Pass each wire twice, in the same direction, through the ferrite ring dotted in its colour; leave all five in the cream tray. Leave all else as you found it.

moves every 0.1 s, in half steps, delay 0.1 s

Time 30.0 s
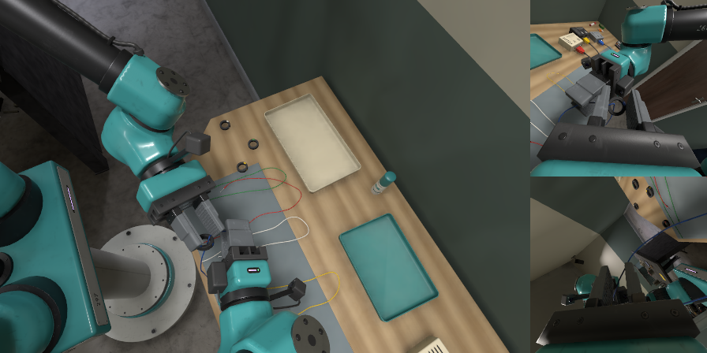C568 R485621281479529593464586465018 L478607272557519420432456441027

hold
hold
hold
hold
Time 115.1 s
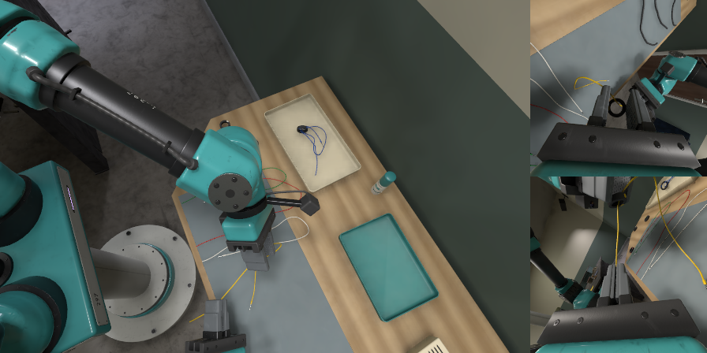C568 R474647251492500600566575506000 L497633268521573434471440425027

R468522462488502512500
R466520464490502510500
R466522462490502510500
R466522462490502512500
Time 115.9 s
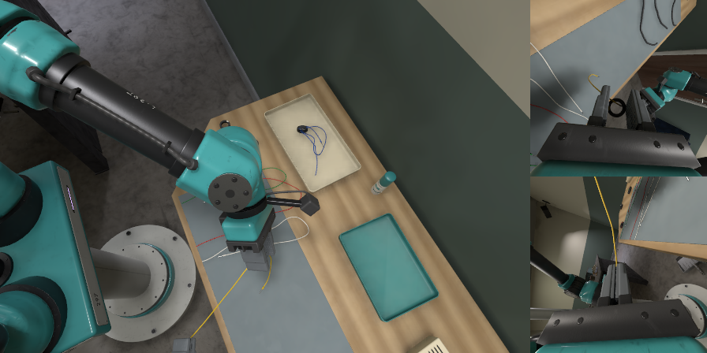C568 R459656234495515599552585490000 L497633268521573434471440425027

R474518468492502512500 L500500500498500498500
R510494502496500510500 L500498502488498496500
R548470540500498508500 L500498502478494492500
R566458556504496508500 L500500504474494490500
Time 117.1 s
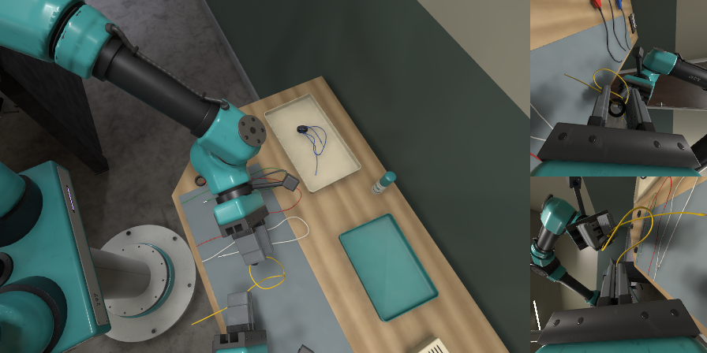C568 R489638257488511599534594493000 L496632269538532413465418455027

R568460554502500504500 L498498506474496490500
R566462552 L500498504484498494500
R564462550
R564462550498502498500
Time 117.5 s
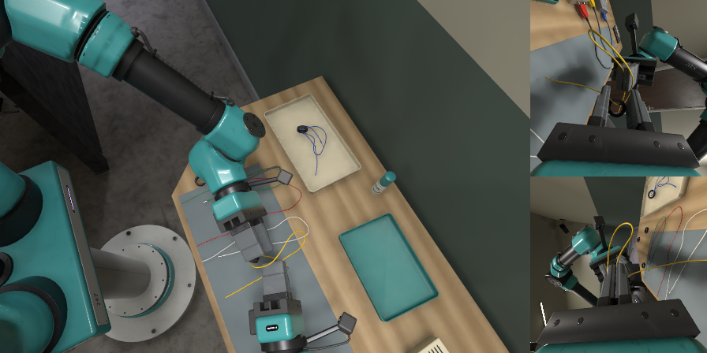C568 R503629269487510599532595494000 L496632270542516411462414467027

R564464550
R556466546498502498500
R548472538
R534480526
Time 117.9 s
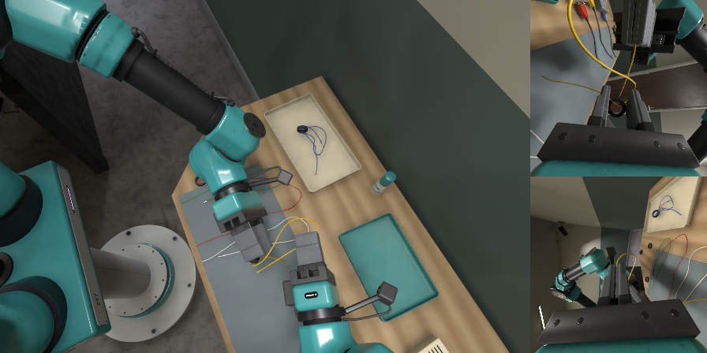C568 R517621279488512599533594492000 L496632270542516411462414467027

R522488516
hold
R502500502
hold
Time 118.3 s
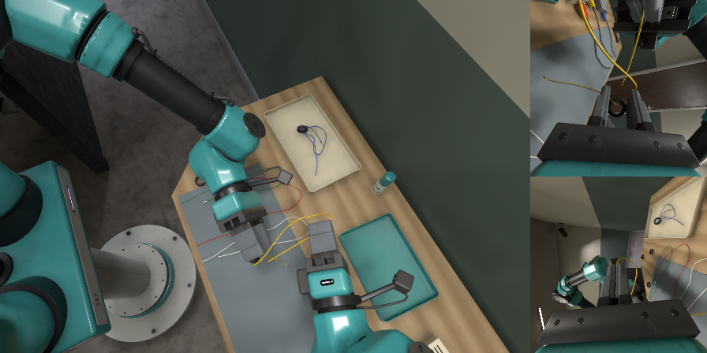C568 R521619282488512599533594492000 L496632270542516411462414467027

hold
R490502506
R482506514
R480506516
R480506514
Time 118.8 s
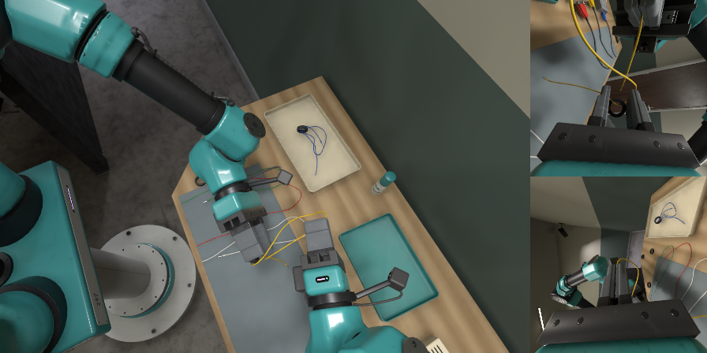C568 R519620284488512599533594492000 L496632270542516411462414467027

R482506512
R486504512
R488502508
R492502504
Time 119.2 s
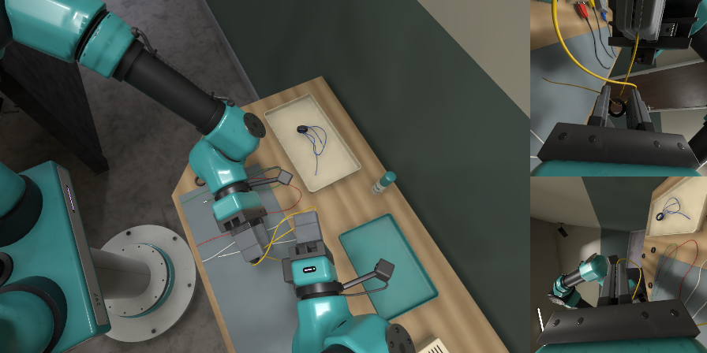C568 R515621287488512599533594492000 L496632270542516411462414467027

hold
R500500502
hold
hold
R496500496
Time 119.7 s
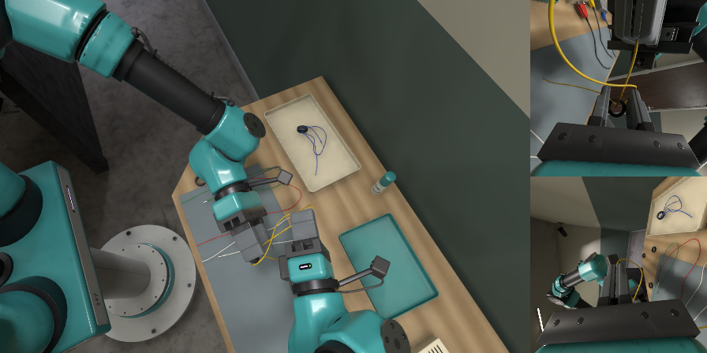C568 R514621288488512599533594492000 L496632270542516411462414467027

R494500492
R492502488
R490508484
R486512478
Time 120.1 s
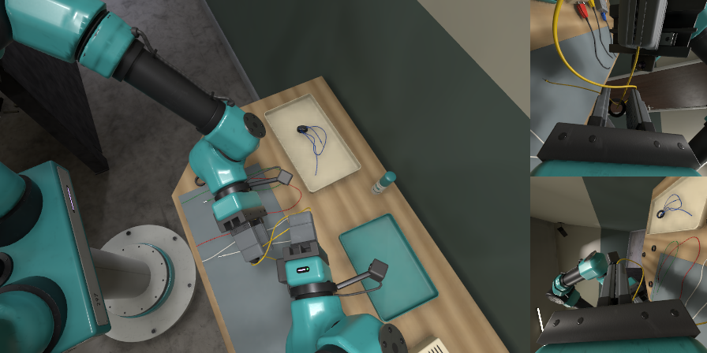C568 R513621286488512599533594492000 L496632270542516411462414467027

R484514476502500498500
R480516474514502494500
R476516474530504488500 L500500500500500498500
R476510474536504478500 L498498498506500490500
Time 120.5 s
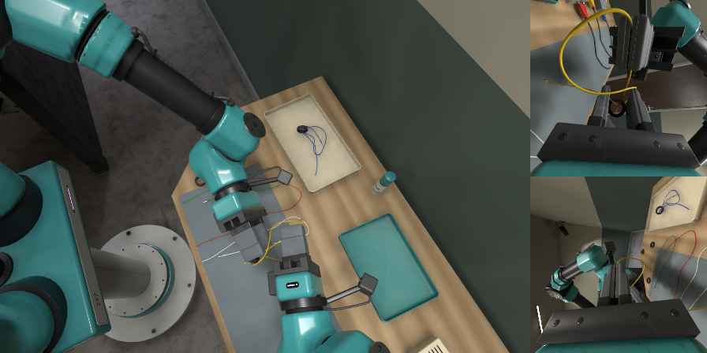C568 R509624281489508599535594496000 L496632270542516411462414467027

R476502476538504470500 L498498498514500480500
R480494482534502466500 L498496498518500472500
R484492488530500466500 L498496500520500468500
R486490490524500468500 L496496500518500470500
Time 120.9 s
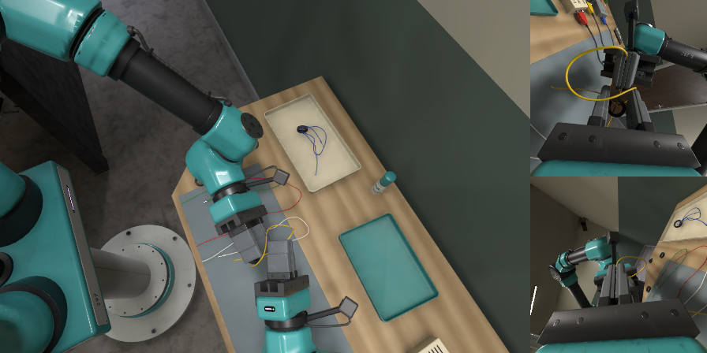C568 R504625276491483598554582519000 L496632270544518412451423460027

R490490492518500472512 L496496498516500474500
R496492496510500484500 L498498498510500486500
R500498496502502494512
R506504494490514494500
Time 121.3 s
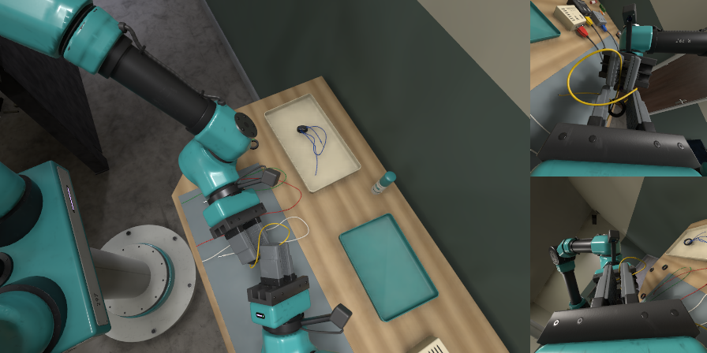C568 R502623274487472595569566529012 L495631269548519414438438452027

R510508492480526488500
R514508486474532486500
R514508478474532488500
R508510462482520492500
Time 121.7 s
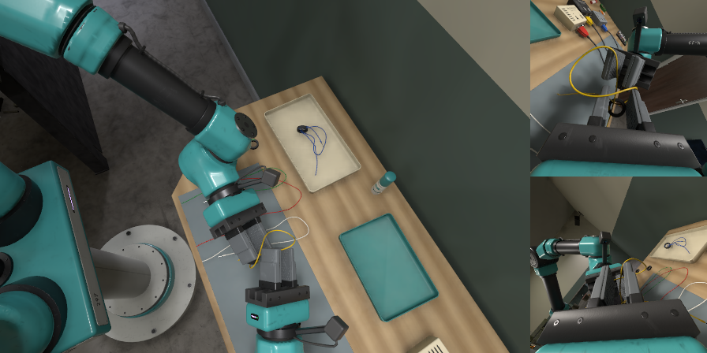C568 R504624272501485599577563509019 L495631269548519414438438452027

R500512450494506502500
R484514456506488514500
R468518468512478524504 L500500500500500498500
R452532476510484528500
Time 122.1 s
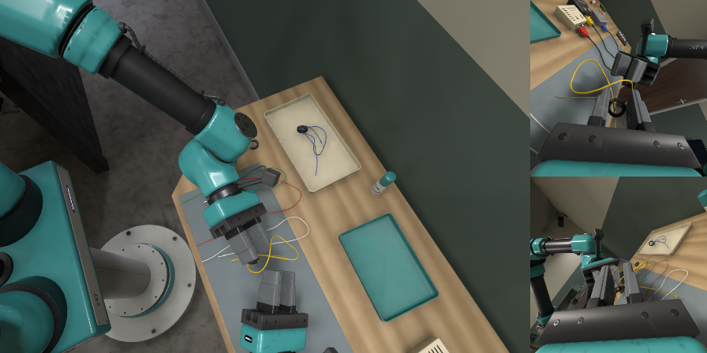C568 R503627263506490599576565501019 L495631269548519414438438452027

R436544478504494530500
R430552482496506528500
R432554486490514524500
R456534492492510514500
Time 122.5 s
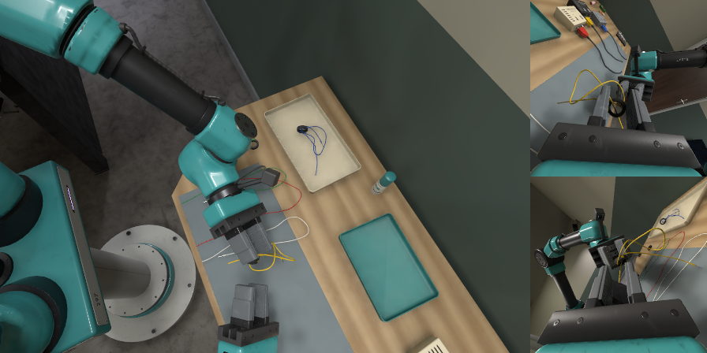C568 R490636258504488599560579507023 L495631269548519414437439452027

R486510498
hold
R500500500
hold
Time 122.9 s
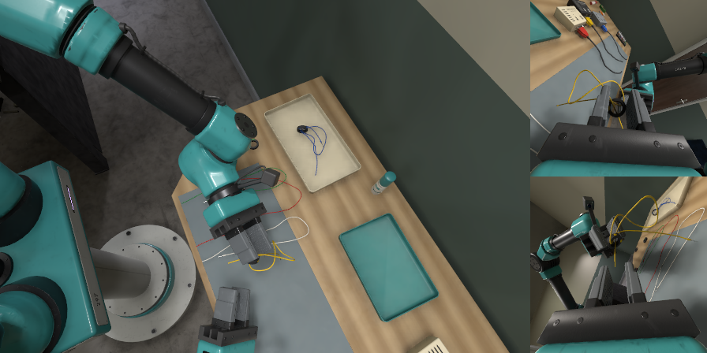C568 R485640257510492599556583502023 L495631269548519414437439452027

hold
R488502520498502510496
R474502540494502518500
R470502548494502522500
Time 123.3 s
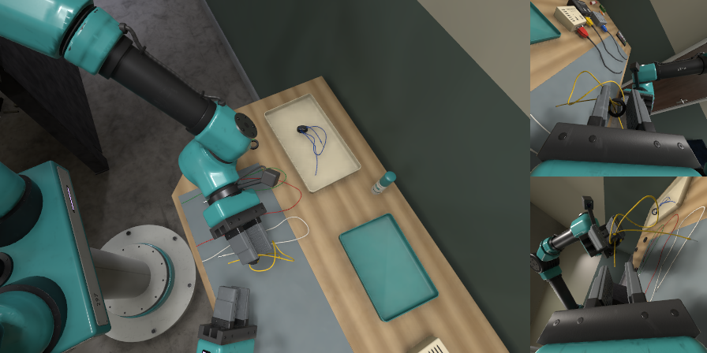C568 R484640259510493599553585501019 L495631269548519414437439452027

R476500544494502520500
R496496538496500512500
R516490526498500504500
R514492514
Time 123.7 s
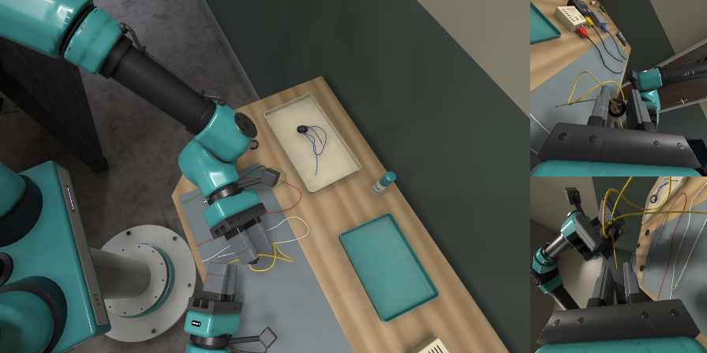C568 R479640269512498599542591497019 L495631269548519414437439452027

hold
hold
R500500500500500500482
hold
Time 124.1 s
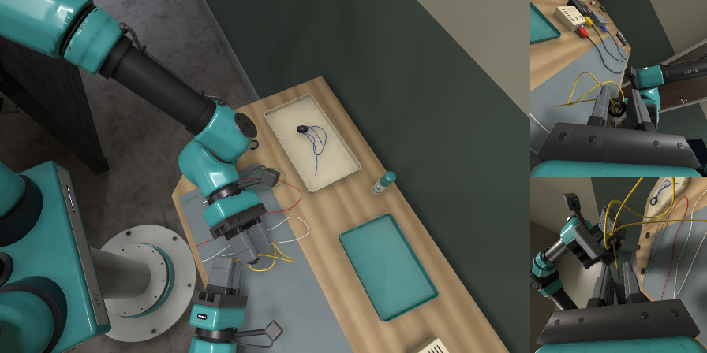C568 R481639270512499599541591496019 L495631269548519414437439452027

hold
hold
hold
hold
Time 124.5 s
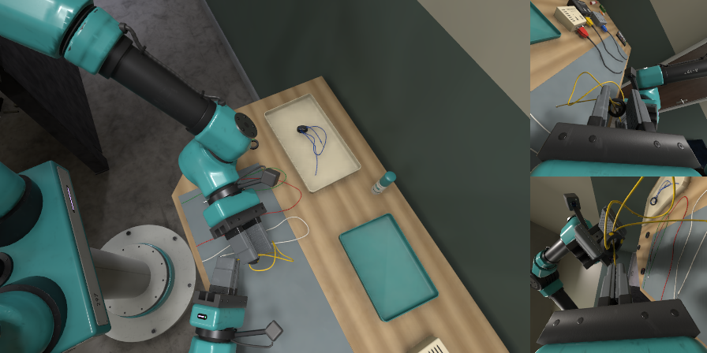C568 R481639270512499599541591496000 L495631269548519414437439452027

hold
hold
R496504496498498498500 L502500500498500504500
R488510492496496496500 L502500498496500506500
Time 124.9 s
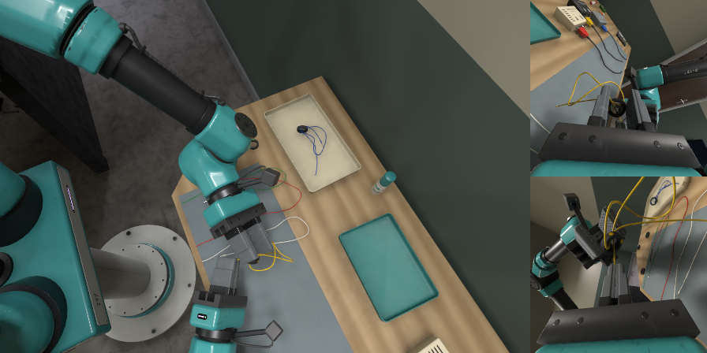C568 R481639270512499599541591496000 L495631269548519414437439452027

R482516486494492492500 L504500496494500508500
R476520480492490490500 L506500494492500512500
R476522474490490490500 L506502494492500514500
R474524470490488488500 L504502494492500514500
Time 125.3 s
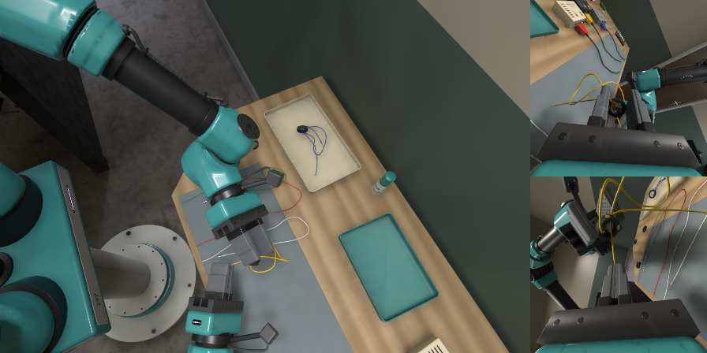C568 R477642267507502600546589495000 L496631269546518413442433455027

R474526466490486488500 L506502494492500514500
R476528462488486488500 L506500494490500514500
R480528458488488486500 L506502494490500514500
R484528456488488486500 L506502494490500516500
